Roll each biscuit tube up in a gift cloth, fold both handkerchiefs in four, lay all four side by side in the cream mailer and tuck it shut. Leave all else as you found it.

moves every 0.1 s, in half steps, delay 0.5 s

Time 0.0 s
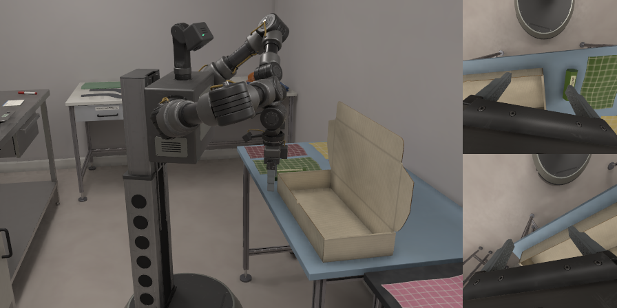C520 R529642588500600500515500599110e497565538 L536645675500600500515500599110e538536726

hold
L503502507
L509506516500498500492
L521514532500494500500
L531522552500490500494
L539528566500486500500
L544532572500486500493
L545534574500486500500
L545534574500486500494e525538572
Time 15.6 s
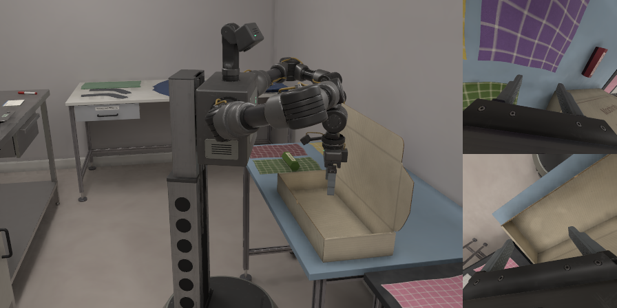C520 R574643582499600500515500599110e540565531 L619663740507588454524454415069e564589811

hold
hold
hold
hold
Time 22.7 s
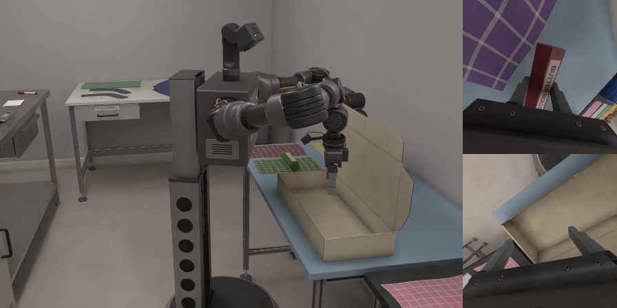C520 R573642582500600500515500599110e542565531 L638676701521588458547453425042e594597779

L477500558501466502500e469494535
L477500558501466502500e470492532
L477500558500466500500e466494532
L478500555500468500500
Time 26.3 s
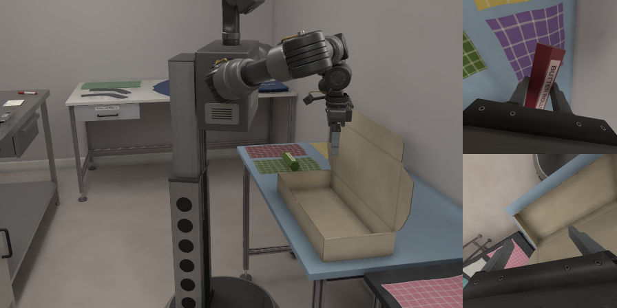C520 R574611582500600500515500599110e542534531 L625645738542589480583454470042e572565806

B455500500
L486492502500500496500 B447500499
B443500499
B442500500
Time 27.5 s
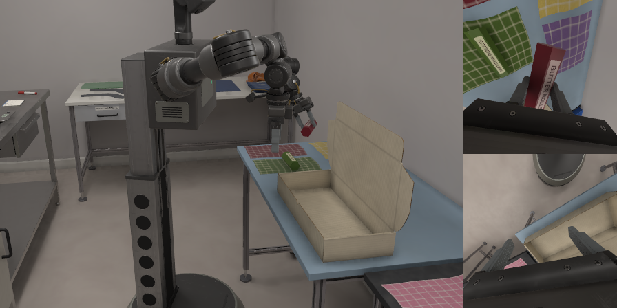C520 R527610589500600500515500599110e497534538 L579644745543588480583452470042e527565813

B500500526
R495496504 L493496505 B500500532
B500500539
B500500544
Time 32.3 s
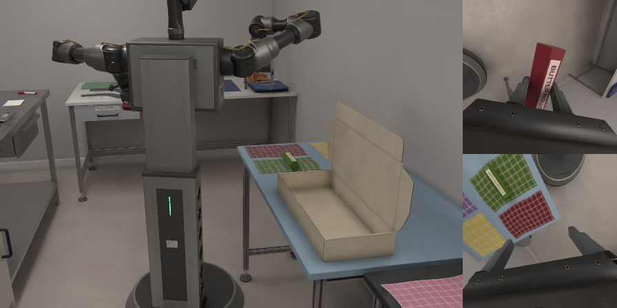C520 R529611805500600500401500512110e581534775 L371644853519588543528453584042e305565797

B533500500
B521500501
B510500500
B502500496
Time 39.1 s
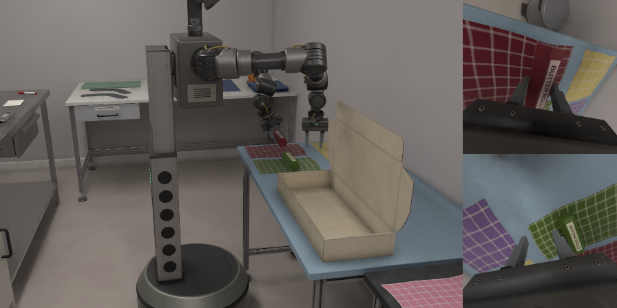C520 R588665734500600504400499502042e572560683 L556678804547588503587453514042e530590859

R502502504501498497497
R500500500501500497497
hold
hold
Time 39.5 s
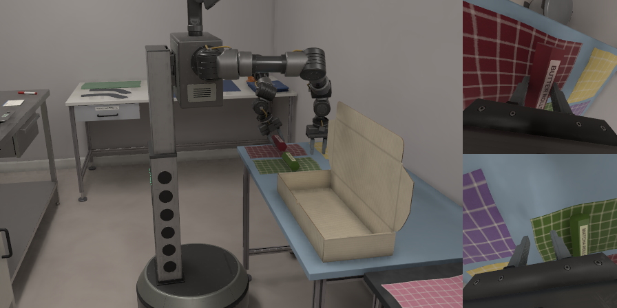C520 R592672738498600507401499484042e572565689 L555681801547588504587453516042e531593855

hold
hold
L500504500
L500508500
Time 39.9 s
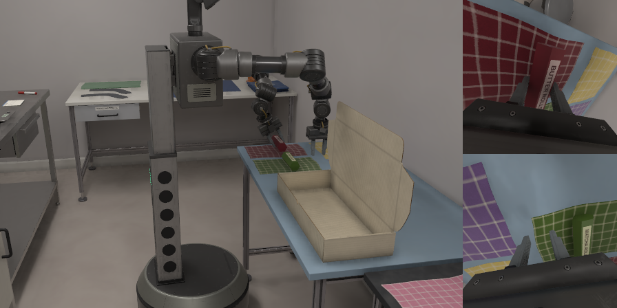C520 R593673739499600507401501483039e572565689 L555681801547588504587453516042e531594855

L500514500
L500516500
L500514500
L498512501
hold
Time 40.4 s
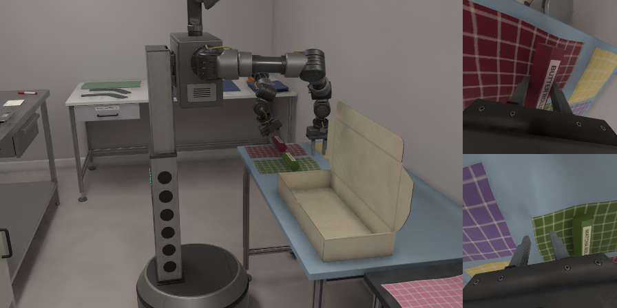C520 R593673739499600507401501483039e572565689 L555682801546588504587454516042e531594855

hold
hold
L500500500500500500510
hold
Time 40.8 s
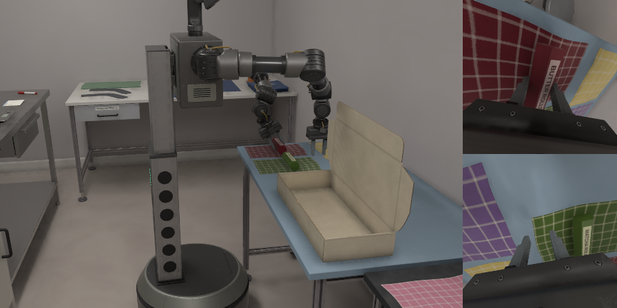C520 R593673739499600507401501483039e572565689 L555685801547588504587454516042e530596855

hold
hold
hold
hold
L496492500
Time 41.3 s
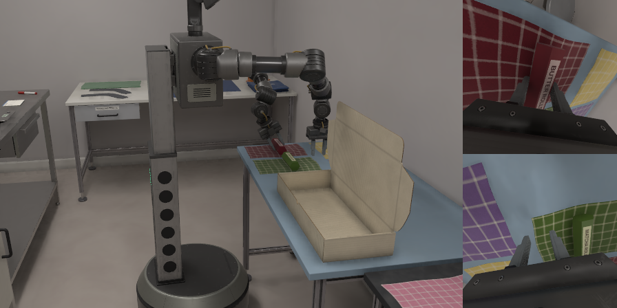C520 R593673739499600507401501483039e572565689 L555685801547588504587453516042e530597856

R500502500 L491484500e509486492
R500504500 L486470497e516476487
R497506499 L481460497e522462480
R497510499498500501500 L488454492499500503500e527442473
R497514499 L499456487500500509497e530430469
R498516501e500518500 L522460480499500518500e524434479
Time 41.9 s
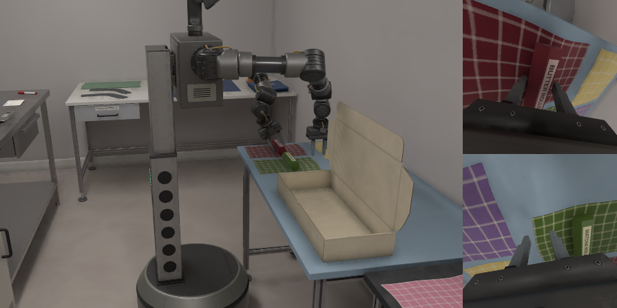C520 R593673739499600507401501483039e572565689 L555685801546588504587454516052e530597856

R499516498 L545462472498500525500
R499518498 L563466464496500530497
R498518501 L568472460496502530500
R498520501 L567488453495502528497
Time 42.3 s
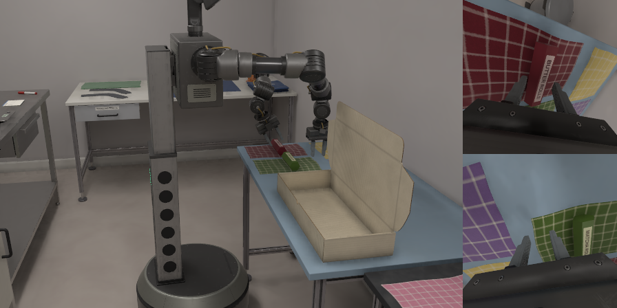C520 R592675739499600507401500483039e572567690 L552677800546589503588454516052e535585851

R497518499500500500497 L566504447493502525500
R499520498 L565522444494500522497
R499520498499500498497 L562532442495500519500
R497520499 L560538443495500518500
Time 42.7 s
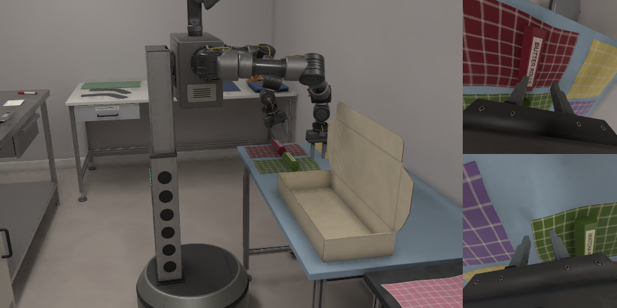C520 R592678739499600506401500484039e572571690 L561670794529596502594471517046e539576847

R497516499 L557538449496500515497
R498514501498500501500 L543540459496500511500
R498512501 L531540471499500507500
R498512501 L516542487499500503500
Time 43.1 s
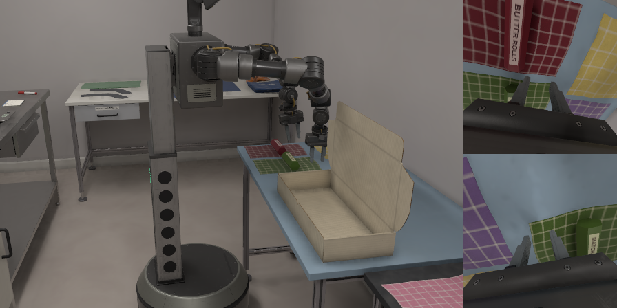C520 R592681739499600506401500483036e572573691 L573670785514599498598486516040e541577837

R496508502 L507540495
R498506501e498512494 L501532502
Re499516492 L501522502
hold
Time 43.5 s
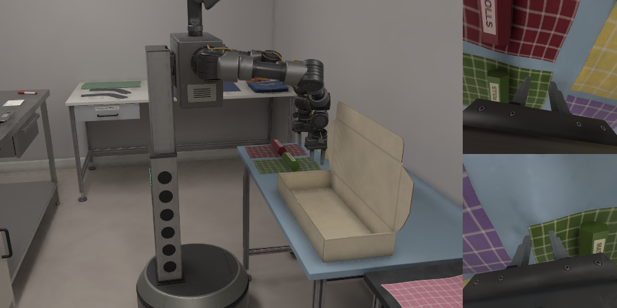C520 R592685738499600505401500483036e571576692 L584679774501600495599499516037e542585812

hold
L500500500
R500500500
hold
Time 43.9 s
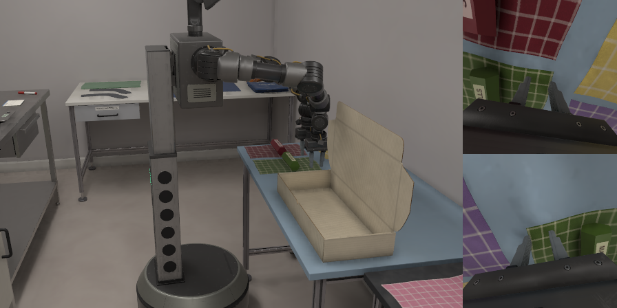C520 R591687738499600505401500483036e571578692 L586686772500600494599500516037e541589808

R500502500
R500506500 L500504500
R500510500 L500510500
R498512501 L500514500
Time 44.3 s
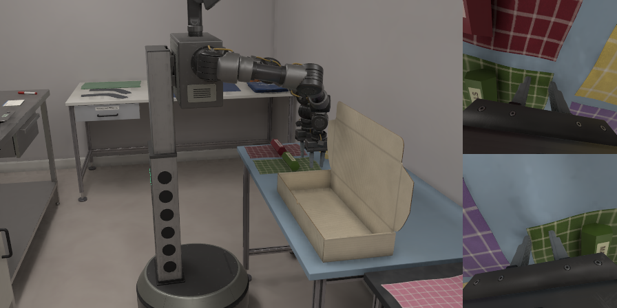C520 R591687738499600505401500483036e571579691 L586687772501600495599500516037e541590807

R498512501 L500512500
R498512501 L500510500
R500508500 L500508500
hold
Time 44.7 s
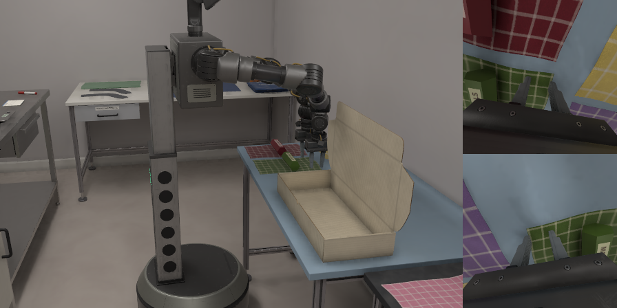C520 R591688738499600505401500483036e571579691 L586688773501600495599500516037e540590807

hold
R497506499500500500495 L498504501500500500495
R497504499 L497504499
R496504500 L496504500500500500495
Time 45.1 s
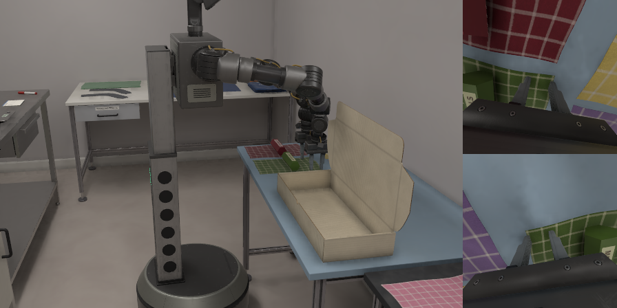C520 R591690738499600505401500483036e571581692 L586690772501600495599500516037e540592805

R496504500500500500495 L496504500500500500495
R493504499 L494504501
R495504498500500500495 L493504499500500500495
R493504499 L493504499
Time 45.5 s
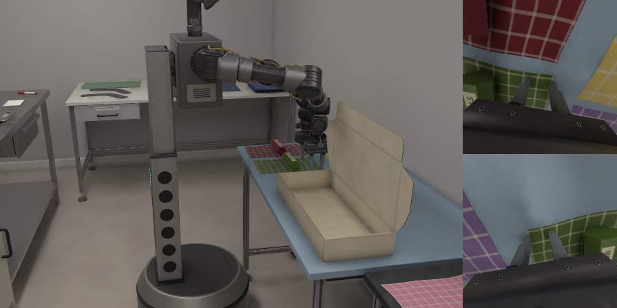C520 R591690738499600505401500483036e571581692 L586690772501600495599500516036e540592806

R495504498501500502495 L496504500500500500495
R493504499 L493504499
R495504498500500500495 L493504499500500500495
R493504499
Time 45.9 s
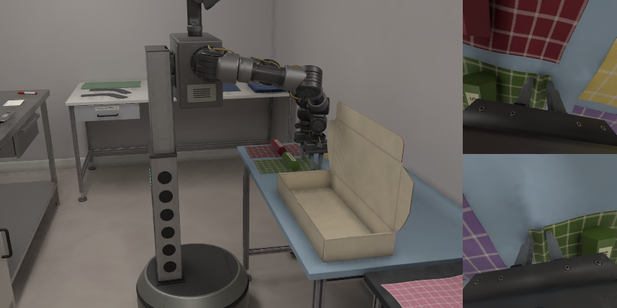C520 R590690738500600505401500483026e571581692 L585690772501600495599500516026e540592807

R493504499500502500497 L496504500498500501497
R493504499 L493504499
R495504498501500502497 L493504499501500502497
R495504498
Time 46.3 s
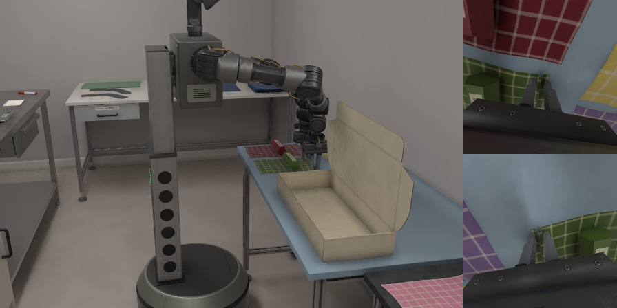C520 R589690738499600505401500483016e571581691 L584690772501600495599499516016e540592808

R497504497500500500500 L496504500500500500500
hold
L498504501500500500497
hold
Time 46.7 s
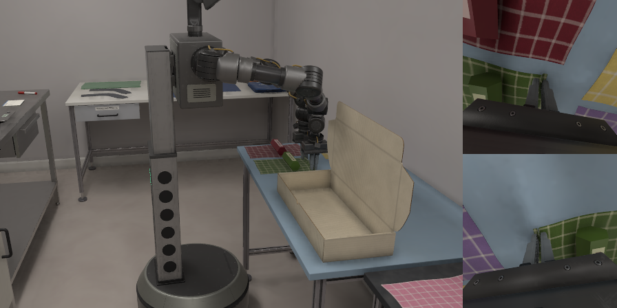C520 R588690738499600505401500484002e571581690 L583690772501600495599500516003e540592810

hold
R497496499 L498494501500500500505
R495486498500500500500 L494484501e503482518
R492470497501500497500 L492470501499500498500e506472530
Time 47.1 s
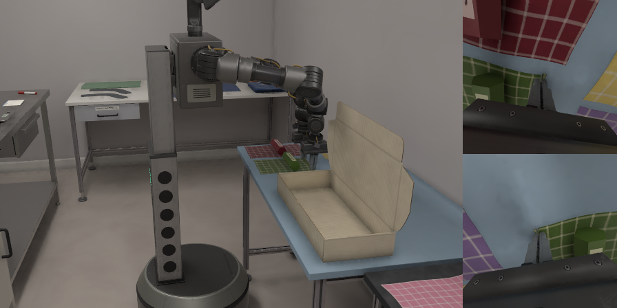C520 R587690738500600505401500484002e571581690 L582690772501600495599500516002e540592810

R488460497502500495500 L487462499500500496500e508470534
R485458496503500492500 L482458499499500492500
R481462495502500490500 L479460496500500489500
R478464494503500488500 L478464499499500487500
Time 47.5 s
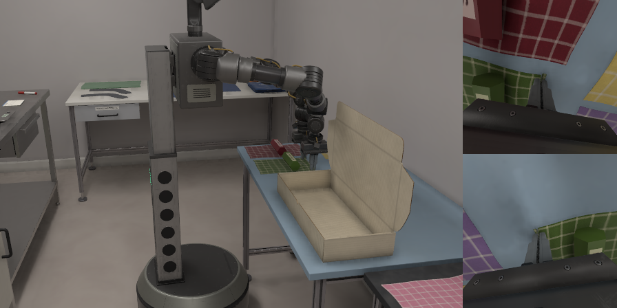C520 R587689738499600505401500484002e571580689 L582689772501600495599500516002e541590812

R473468494505500487500 L473470499501500487500
R469472494508500483500e499476472 L470472496500500485500
R466476493507500482500e498484479 L467476495500502480500
R464484492508500479500 L465482495501502478500
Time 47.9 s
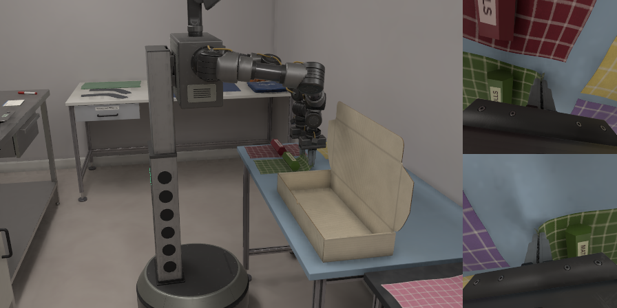C520 R585682737504600507401505484002e571575684 L579682771506600494599495516002e542585820

R465490494508498477500 L463490496500502476500
R464496492509498474500 L463494496500500474500
R466502491509498474500 L463500494501500473500
R464508492510498474500 L463506494501502471500
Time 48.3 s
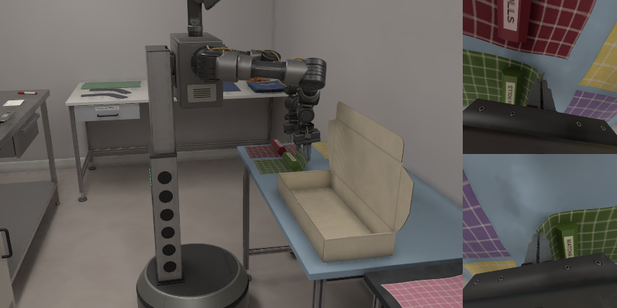C520 R580676736512599511402514484002e571571679 L574676771514599494598487516002e542582825

R468512492510498474500e491550489 L465512495501502471500
R473514494508498473500e488568481 L472516497501502471500
R481516497508498473500e484570474 L480518498501502473500
R488514497508498477500 L487514499500502476500
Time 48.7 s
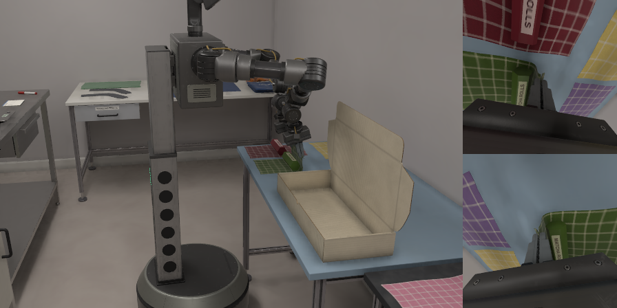C520 R573673735528595516406530484002e571572675 L567673770531595493594470516002e542583830

R494512496505498482500 L490512498501502482500
R498506494502500490500 L496506500502502490500
R498504496
hold
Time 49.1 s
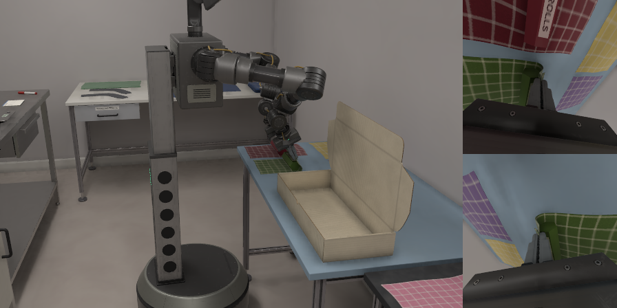C520 R566675734544587523413548486002e569581672 L561675768549587493587452515002e541587828

hold
R502502499498500501510 L501502502500500500510
hold
hold
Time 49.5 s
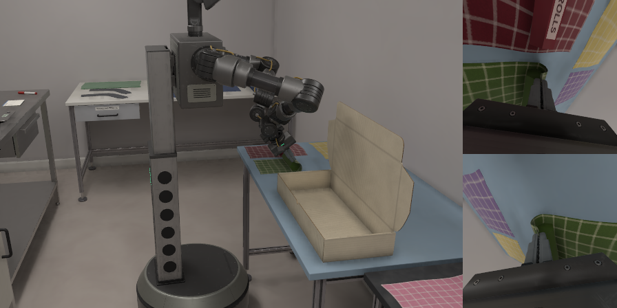C520 R565677734554580527420559487002e566590667 L559677768560580492580442513002e540592825

hold
hold
hold
R497494499 L498494501e500492491
